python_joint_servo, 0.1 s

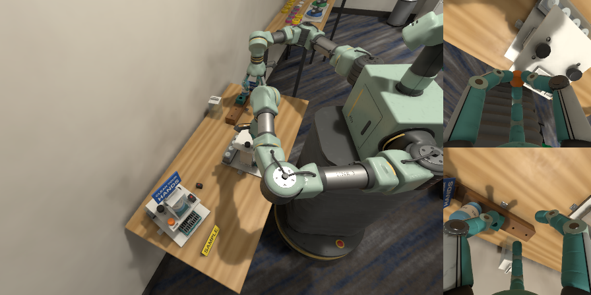R joints 89 65 -81 106 -130 122 106, 453 -381 197, 0 0 -100, 30 95 0, 63, tips 0 -40 146, 35 20 146, -34 20 147. L joints 91 16 -81 105 -130 123 0, 439 16 209, 1 0 -100, 69 -73 0, 15, tips 0 15 145, 13 -8 146, -14 -8 146. Torso joints 306. Base. Camera 494 548 884, 11 -60 -79, -99 -9 -7
right.servo_j([1.561, 1.135, -1.406, 1.844, -2.275, 2.137, 1.854])
right.gripper.move(0.063)
right.move_thumb(0.000, -0.040, 0.146)
right.move_index(0.035, 0.020, 0.146)
right.move_middle(-0.034, 0.020, 0.147)
left.servo_j([1.590, 0.285, -1.407, 1.837, -2.264, 2.146, -0.003])
left.gripper.move(0.015)
left.move_thumb(0.000, 0.015, 0.145)
left.move_index(0.013, -0.008, 0.146)
left.move_middle(-0.014, -0.008, 0.146)
torso.move(0.306)
base.move(0.000, 0.000, 0.000)

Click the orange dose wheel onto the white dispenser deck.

right.servo_j([1.562, 1.133, -1.406, 1.844, -2.276, 2.138, 1.853])
right.move_middle(-0.034, 0.020, 0.146)
left.servo_j([1.537, 0.278, -1.405, 1.878, -2.299, 2.146, 0.069])
left.gripper.move(0.016)
left.move_thumb(0.000, -0.008, 0.131)
left.move_index(-0.017, 0.010, 0.121)
left.move_middle(0.018, 0.010, 0.120)
